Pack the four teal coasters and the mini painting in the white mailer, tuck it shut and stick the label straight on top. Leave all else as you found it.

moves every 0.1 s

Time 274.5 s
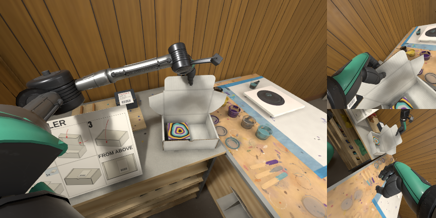C542 R615579272519597516434500575025t515527624i521567625m504566625r487567622l473569609e607573178 L528581384518596521482524405000t516458623i516446625m503449624r487452621l472449610e432552326 E529540

L499500498506500499500t502472485i503519491e496498499
L499501496512500499500
L499501495514500499500t501473486i502520491
L500502495514500499500
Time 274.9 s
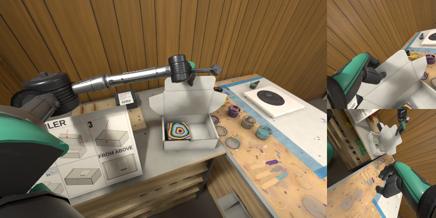C542 R615580272519597516434500575025t515527624i521567625m504566625r487567622l473569609e607573179 L528581383520592535482539409000t518458623i520446626m503449624r487452621l472449610e430553325 E529540

L500502495514500499500
L500502494514500498500
L499503493514500498500t499473486
L499504492514500499500
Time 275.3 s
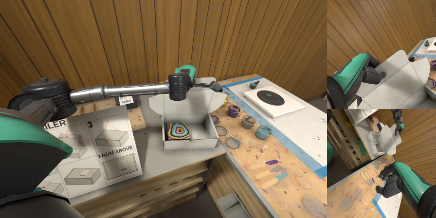C542 R615580272518597516434500575025t515527624i521567625m504566625r487567622l473569609e607573179 L528582381521582553483556419000t517458623i519445626m503449624r487453621l472449610e428556324 E529540

L499505492514499499500
L500505492514499499500
L499506493513500499500
L499507493513500499500t498473486i501521490
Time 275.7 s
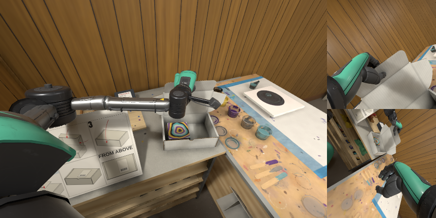C542 R615580272518597516434500575025t515527624i521567625m504566625r487567622l473569609e607573179 L528583378522571567484571431000t517458623i519445626m503449624r487453620l472449610e427560322 E529540

L499508494512500499500
L499509494512500498500e502507498
L499511495512500498500
L499512496513500499500t497474486
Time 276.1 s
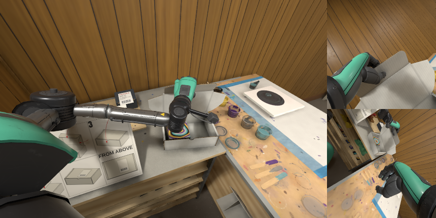C542 R615579272518597516434500575025t515527624i521567625m504566625r487567622l473569609e607573179 L528584375523557579485582445000t517458623i519445626m503449624r487452621l472449610e427563322 E529540

L498513497513500499500
L498515497513500499500
L498516498513500499500t497475487i500523489
L498517498513500499500t496476488m502508496
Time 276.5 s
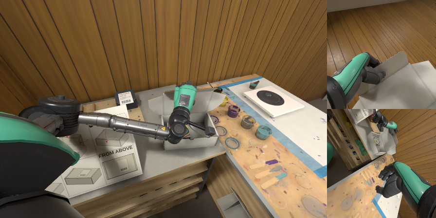C542 R615579272519597516434500575025t515527624i521567625m504566625r487567622l473569609e607573179 L528586374524540588486592462000t517457622i520444626m503448625r487451621l472449610e429567320 E529540

L498519500512499499500
L498520501512499500500
L498521502513500500500
L498520503513500500500i499522490r502507497
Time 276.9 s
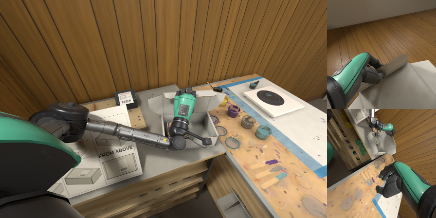C542 R615579272519597516434500575025t515527624i521567625m504566625r487567622l473569609e607573179 L528590373524521595487598482000t516458623i521446626m505447625r487450622l472449610e433572319 E529540

L498520504513500499500e515509498
L498517504511500499500
L498508503503500500500
L498499502493499501500t497479491i500514494m500506498r501506497
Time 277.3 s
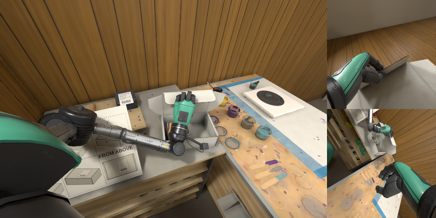C542 R615580272518597516434500575025t515527624i521567625m504566625r487567622l473569609e607573179 L528593373524510597488599493000t516460624i520447625m505447625r487449622l472449610e437575318 E529540

L497493502487499501500t499492497i500505498m500502499r500502499
L497491502486500501500t500500499i499499500m500499500r500499500l500499500
L498490503485500501500t500501500i499499500m500498500r500498500l500498500
L499489504485500501500t499502500i500499500m500498500r500498500l500497500
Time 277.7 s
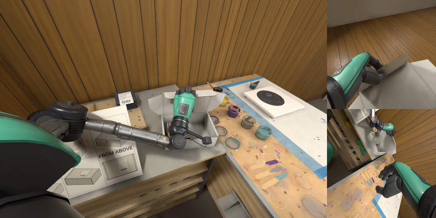C542 R615580272518597516434500575025t515527624i521567625m504566625r487567622l473569609e607573179 L528589373524529593487596474001t516461624i520444626m505445625r487448622l472448610e432571319 E529540

L499489504484500501500t499503500i500499499m500498500r500497500l500497500
L500488503485500501500t500506500i500495499m500495500r500493500l500495500
L500489502487500501500t500511500i500489499m500489500r501490500l500487500
L501490501488500501500i501489499m499490500r501492499l500486500
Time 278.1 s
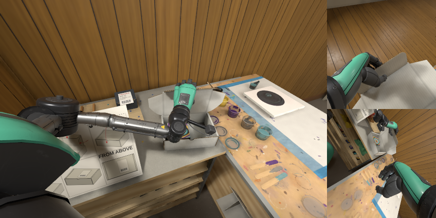C542 R615580272519597516434500575025t515527624i521567625m504566625r487567622l473569609e607573179 L527586374523547585485588455018t516469624i520435625m505437625r487439622l472438610e428567320 E529540

L500490498490500501500i501495500r500491500
L499489494493500500500t499503501r500494500l500495499e497491503
L499487489494500500500
L499484484495500501500l500499500
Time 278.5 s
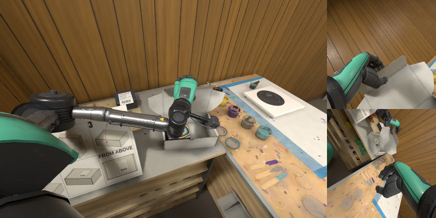C542 R615580272519597516434500575025t515527624i521567625m504566625r487567622l473569609e607573179 L527581370523557579485582445026t515474625i521432625m504433625r487432621l472430609e427564321 E529540

L498480480496500501500
L498480479497500500500
L499487486
L500495495
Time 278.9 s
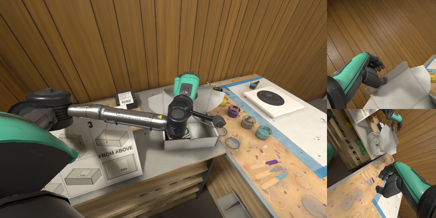C542 R615580272519597516434500575025t515527624i521567625m504566625r487567622l473569609e607573179 L527575364523559577485581443026t515474625i521433625m504433625r487432621l472430609e426562321 E529540

hold
hold
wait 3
L500501500
hold
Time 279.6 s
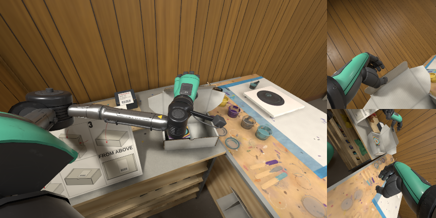C542 R615580272519597516434500575025t515527624i521567625m504566625r487567622l473569609e607573179 L527575364523559577485581443026t515474625i521433625m504433625r487432621l472430609e426562321 E529540

hold
hold
Lt500501500i500498501
Lt500509501i499489502m500507496r500505498l501501500
Lt500522502i497476502m501519478r501520485l503514495
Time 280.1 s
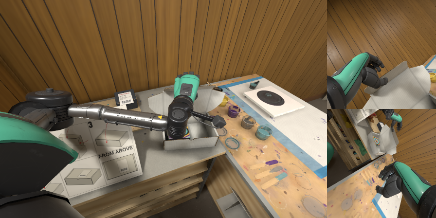C542 R615580272519597516434500575025t515527624i521567625m504566625r487567622l473569609e607573179 L527575364523559577485581443033t515480626i521425627m504438622r488436620l473431609e426562321 E529540

Lt500530499i495469498m502520463r502526467l506528480
Lt500528497i495475496m501511461r502519453l506528462
Lm501504474l501514460
Lm500501489r501501485l502502474
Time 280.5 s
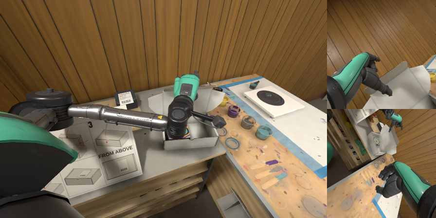C542 R615580272519597516434500575025t515527624i521567625m504566625r487567622l473569609e607573179 L527575364523559577485581443071t515511623i515394624m506456577r490460571l478462566e426562321 E529540

Lm500501496l501499492
Lr500500498l501500498
Rt500499501i500502501 Lr500499496l500499498
Rt500491502i499511502m500493496r501495497l500499500 Lr500500498l500500498
Rt500478502i497524501m501482478r502482485l503487495 Lr500500498l500500499
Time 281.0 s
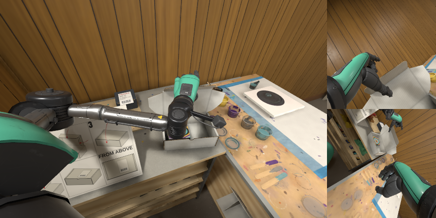C542 R615580272519597516434500575029t515524625i521571627m504564624r487566621l473569609e607573179 L527575364523559577485581443072t515512623i515394624m506456575r490460567l479461560e426562321 E529540

Rt500470500i495531498m502480463r503472464l506473480 Lr500499499
Rt500472497i495525496m502489462r502481455l506473462 Lr500499499
Rm501496474r501494465l501486460
Rm500499489r500500485l500498477
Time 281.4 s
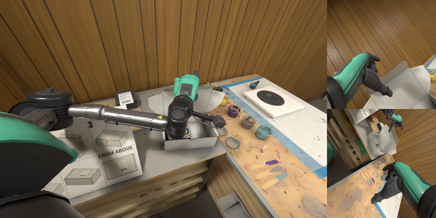C542 R615580272519597516434500575068t515491624i515604624m506545579r490539572l478538571e607573179 L527575364523559577485581443072t515512623i515394624m506456575r490460566l479461560e426562321 E529540

Rt501497499m500499495r500501495l501500492
Ri500501500r500501497l501500496
Rr500500498l500501497
Rr500500499l500501498
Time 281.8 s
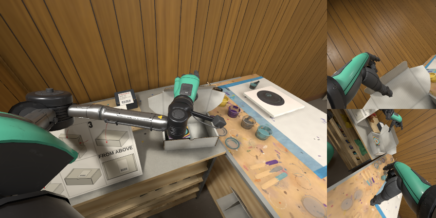C542 R615580272519597516434500575071t515488623i515606624m506544574r490540567l478539560e607573179 L527575364523559577485581443072t515512623i515394624m506456575r490460566l479461560e426562321 E529540

hold
R499499504500501501500t500510502i500495502 L496500501499499500500t500490502i500505502
R497499512501503502500t500516502i500489502 L490500503496498499500t500484502i500511502
R494498523502505504500t499515501i500489501 L484500506494497499500t500485501i500511501
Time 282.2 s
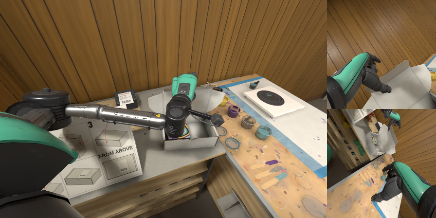C542 R614580275517597516437498577055t515500625i515597626m506544574r490540566l479539560e608573180 L524575364522562576487579440055t515500625i515403626m506456575r490460566l479461560e425562321 E529540

R490498534503507506500t500510500i500488500 L481501508493497499500t500490500i500512500
R488497543503508508500t500509500i500489500 L478502509493496499500t500491500i500511500
R487496549504509510500t500512500i500488500e508503534 L476501510492495498500t500488500i500512500e483487496
R487496551505510510500t500511500i500489500e503511540 L474502510490495498500t500489500i500511500
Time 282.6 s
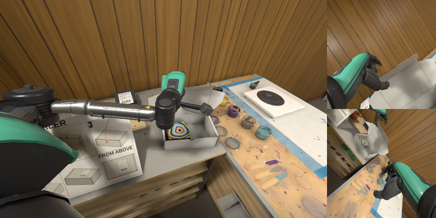C542 R609579293507598518447488584034t515514625i515582626m506544574r490540566l479539560e612571190 L515576368519569570492572431034t515486625i515418626m506456575r490460566l479461560e418558319 E529540

R486497552505511510500t500509500i500489500e498514542 L474502510490495498500t500491500i500511500
R485497553505511510500t500508500i500493500 L474502510490495498500t500492500i500507500
R485496553505510511500t500505499i500492499m500500499r500500499l500500499 L474501511490494498500t501494499i501508499m500500499r500500499l500500499
R485498552505510511500t500500499i500497500m500500501 L476503510490494498500t501500500i500502500r499500500
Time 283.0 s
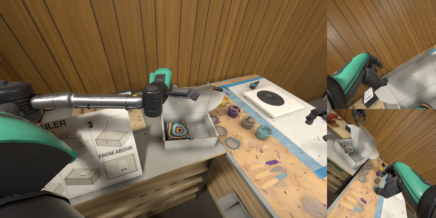C542 R602578315496597523463477590019t515523624i515571625m506544574r490540566l478539560e611576208 L504578372517578560500561421020t515477624i516429625m506456574r490460566l479461559e411553316 E529540

R485498552505510511500t500502499i500497499m500500501 L477504510490494499500t500498499i500503499
R485498552505510510500t501514497i502487497m500500498r500501498l501500498 L478504510490495499500t501485497i501514497m500500498r500500498l500499499
R485499553504510511500t500500501i500499500m500501500r500500501l501500500 L480503509490495498500t500499500i500501500m500500501r501500500l500500501
R485500552504509511500t500503500i500497500m500501500r500500501 L482504508490494498500t500494499i500505499m501500500r500500499l501500500
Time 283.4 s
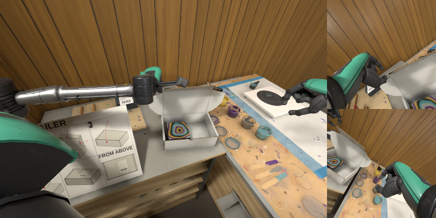C542 R596578337485595529480469593012t515527624i516566624m506544573r490540565l479539559e605578225 L495580375515586549508549413011t516471624i516434624m506456573r490460565l478461559e406549313 E529540

R484500552504509511500t500494501i499506501m500500501 L483505508490494498500t499507501i499494501m500500501r500500501l501500501
R484501552503509511500i499504501 L484506508490494498500i499496501m500500501
R484502552502509512500 L487507507490495498500
R483504552501509512500 L489507506491495498500
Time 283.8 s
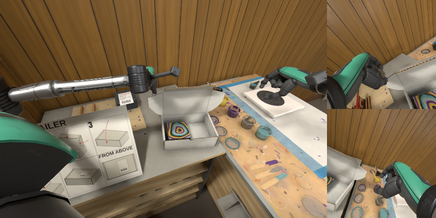C542 R589578359474590534497464593018t515524624i515570626m506544574r490540566l479539559e597577242 L489583378514592537516535408018t515476624i515430625m506456574r490460566l479461560e404547311 E529540

R482506552500508512500 L489507506491494498500
R480510550498507512500e479480537 L489507507490494498500
R479516547494505512500e478473538 L490508507490495498500
R479520543493505512500e473471537 L492509505491495498500
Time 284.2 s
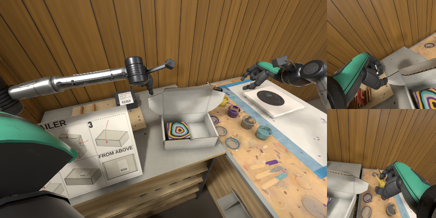C542 R580583379461587531510471595018t515523624i515571626m506544574r490540566l479539559e588569258 L484586380514596526525521406018t515476624i515430625m506456574r490460566l479461560e404546311 E529540

R477521538495506511500 L494511504492495499500
R479521528497506508500 L496511503493496499500
R483522515499505505500 L498513502494497499500
R488517506 L500510501495497499500
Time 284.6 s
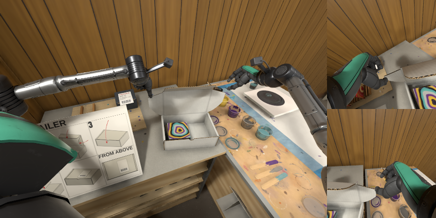C542 R572592388454584530520477595018t515523624i515571626m506544574r490540566l479539559e577561268 L483592381515597517530511405018t515476624i515430625m506456574r490460566l479461560e405548312 E529540

R495509501501502500500
R499502500501501500500 L500500500
hold
R499499500
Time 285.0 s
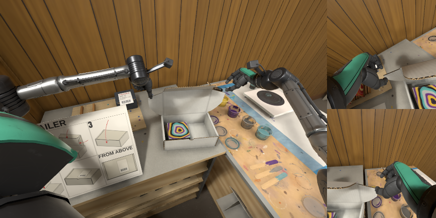C542 R571593388455583531521476595018t515523624i515571626m506544574r490540566l479539559e576562267 L483592382515598515531510406018t515476624i515430625m506456574r490460566l479461560e406548313 E529540

hold
R499502499 L501502500
R495513497 L503511501
R490524495 L504520502500501500500
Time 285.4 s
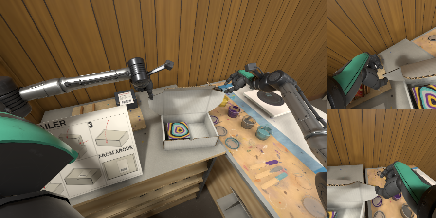C542 R570597388455583531521476595018t515523624i515571626m506544574r490540566l479539559e576564267 L484595382515598515531510406018t515476624i515430625m506456574r490460566l479461560e406549313 E529540

R488527495500501500500e499516492 L504523502
R490522496e500513493 L503519502
R495512497 L502511500
R498505498
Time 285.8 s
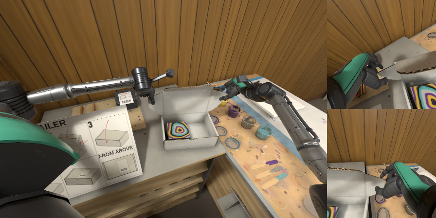C542 R566604386455583532522476595018t515523624i515571626m506544574r490540566l479539559e576569264 L485602382515598515531510405018t515476624i515430625m506456574r490460566l479461560e408552314 E529540

hold
Rt500502500i500496500 L500499500t501498500i500502500
Rt500504500i500494500 Lt500495500i500505500
Ri500494500
Rt499504501i500494500 Lt500496500i500505500
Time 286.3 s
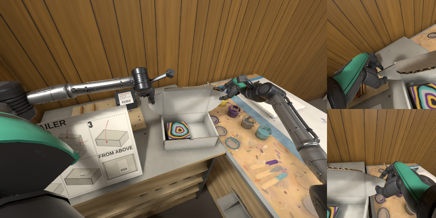C542 R566604386455583532522476595012t516527624i515565626m506544574r490540566l479539559e576570264 L485602382515598515531510405012t515472624i515434625m506456574r490460566l479461560e408552314 E529540

Ri500494500 Lt500497500i500505500
Rt500504500i501494500 Lt500497500i500505500
Rt500506500i501494500 Lt500497500i500505500
Rt500506500i501494500 Lt500497500i501505500
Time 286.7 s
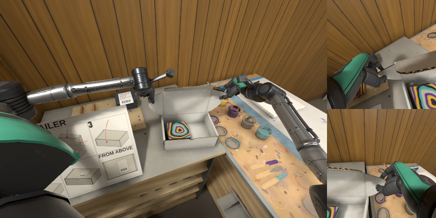C542 R566604386455583532522476595004t515531625i516558626m506544574r490540566l479539559e576570264 L485602382515598515531510405006t515469624i515440626m506456574r490460566l479461560e408552314 E529540

Rt500506500i501494500 Lt500496500i501505500
Rt500506499i501494499 Lt500496500i501505500
Rt500506499i500498499 Lt500496500i500505500
Rt500501499i500497499 Lt500496500i500505499
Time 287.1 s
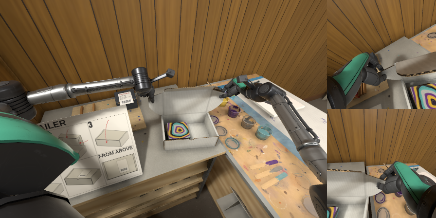C542 R566604386455583532522476595000t515537625i517554626m506544574r490540566l479539559e576570264 L485602382515598515531510405000t515465624i516446626m506456574r490460566l479461560e408552314 E529540

Rt501508498i501490497m500500499r500500499l500500499 Lt500496500i500504499
Rt502514495i503482493m500500497r500500497l500500497 Lt500498499i501503499
Rt502520492i504478490 Lt501490496i502510496m500500498r500500498l500500498
Ri504480491m500500497r500500497l501500497 Lt501483494i503517493m500500497r500500497
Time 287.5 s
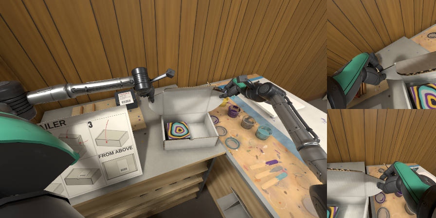C542 R566605386455583532522476595000t515538624i517551625m506544571r490540563l479539557e576570264 L485602382515598515531510405000t515463624i517449625m506456574r490460565l479461559e408552314 E529540

R500499500t502520492m500500497r500500497 Lt502481493i503519492m500500497r500500497l501500497
Rm500500497l501501498 Lm500500497r500500497
Rm500500497r500500497l500500498 Li502519491m500500497r500500497l501500497
Lm500500497r500500497
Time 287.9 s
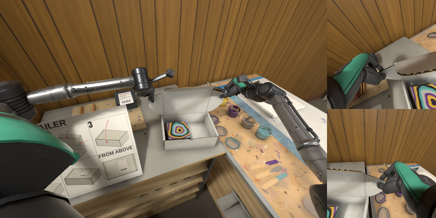C542 R566604386455584531521476595000t515538624i517551625m506544568r490540560l479540554e576569264 L485602382515598515531510405000t515462624i518450625m506456570r490460561l479461556e408552314 E529540

Rm500500497r500501497l500500498 Lm500500497r500500497l500500498
Lm500500497r500499497l500500498
Rm500500497l500501498
Rm500501498r499501499 Lt503481493m500500497l500499498
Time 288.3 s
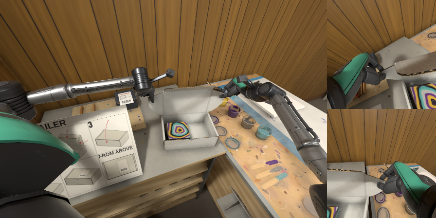C542 R566604386455584531521476595000t515538624i517551625m506544564r490541557l479540552e576569264 L485602382515598515531510405000t515462624i518450625m506456566r491459558l479461553e408552314 E529540

R501498500 Lr499499499
hold
Rr500502499l500501499 Lm500499498r500499499l500499499
hold
hold
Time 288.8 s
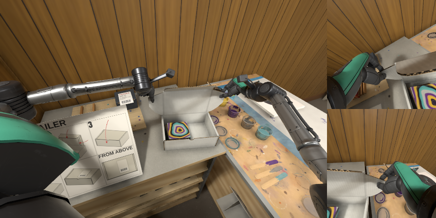C542 R567604386455584531521476595000t515538624i517551625m506545563r490543556l478542550e576569264 L485602382515598515531510405000t515462624i518450625m506455562r490458557l478459551e408552314 E529540

R500499496496503503500 L500500495501498497500t503481492r499499499l500499500
R500499492491506506500 L500500490503496495500
R500500489489508508500 L502500487504494493500
R498501487489509510500 L503500486503493493500
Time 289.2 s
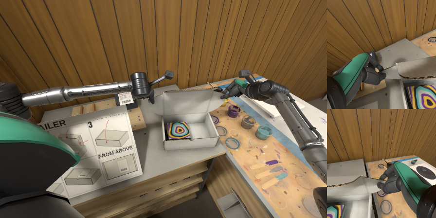C542 R567604383450583526532490594000t513539624i517551625m506545563r490543556l478542550e577570263 L485602379521596521538511408000t515461624i518449625m506455562r490457556l478458551e406551312 E529540

R496501487490510510500 L505500486503491493500e500500500
R494501487492512510500 L508499487504490492500t504483493r500499500
R490500487494513510500t507519493 L511499488505488492500
R487501487496514510500 L513501488504487492500t507484494
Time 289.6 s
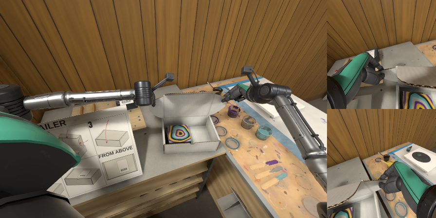C542 R566604377444578528550505587000t510543622i516552626m506545563r490543556l478542550e579575259 L487602374526592530553512416000t510458622i518448626m506455562r490457556l478458551e406552312 E529540

R485501488498515509500t510515494 L515500489502486492500
R483502490500515508500e500517486 L515500490500486492500t512487495i503521490
R483502491501514507500t509512495i504478490e502513488 L515500493499485491500t507488495
R483502493501513505500e498512490 L514500494497485491500
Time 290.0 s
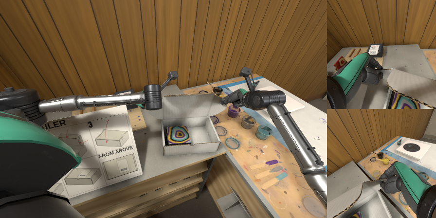C542 R563605374445573541568510573000t507547620i517554626m506545563r490543556l478542550e580582253 L491602371529589536572505430000t507454620i516446626m506455562r490457556l478458551e412557315 E529540

R482502494501512505500e496510492 L514501495497486490500
R481502495502512505500e496508494 L514501496497486489500
R481502495502512504500e493509495 L515502496497486489500
R481502496503511504500e488510496 L516502496497486489500
